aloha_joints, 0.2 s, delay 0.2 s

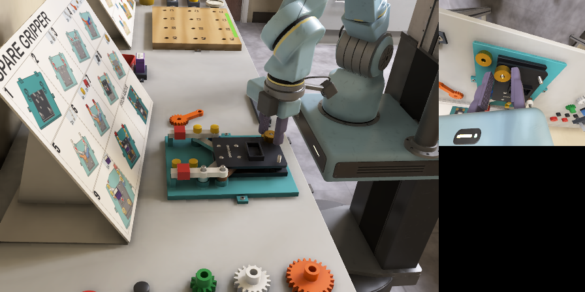R joints -40 25 12 108 -21 56 13, 364 354 901, -1 0 -100, -45 89 0, 32. Torso joints 416. Camera 583 1030 1337, -14 -82 -55, -99 12 7
[-0.702, 0.428, 0.203, 1.886, -0.366, 0.981, 0.226, 0.44, 0.416]

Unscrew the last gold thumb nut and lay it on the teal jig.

[-0.845, 0.439, -0.011, 1.857, -0.249, 0.983, 0.968, 0.44, 0.416]
